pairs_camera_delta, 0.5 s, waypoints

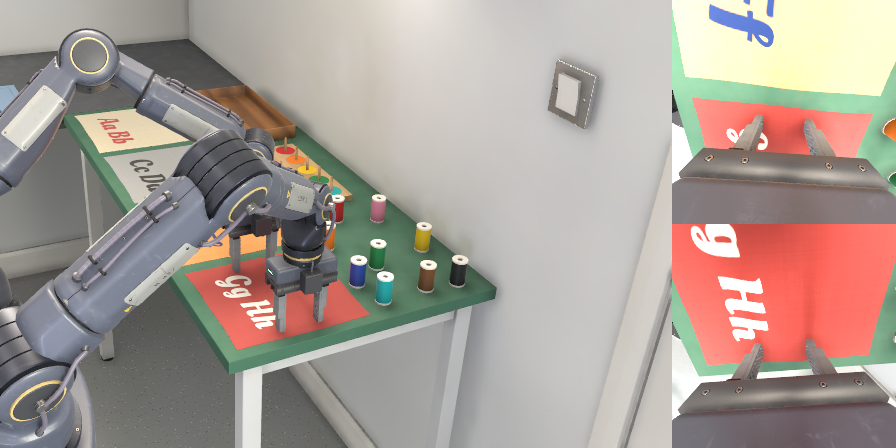R -62 160 1415, -6 88 48, 87 -19 45, 60. L -155 69 1567, -6 87 48, 88 -19 45, 58. Base. Camera 1617, 6 -87 -48

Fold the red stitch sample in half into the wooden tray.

R: position x=+0 y=+2 z=+0 rotation rx=+0.0 ry=+0.1 rz=+0.0 grip=-10 | L: position x=+0 y=+2 z=+1 rotation rx=+0.0 ry=+0.0 rz=+0.0 grip=-8 | base forward=+0 left=+0 turn_left=+0.0
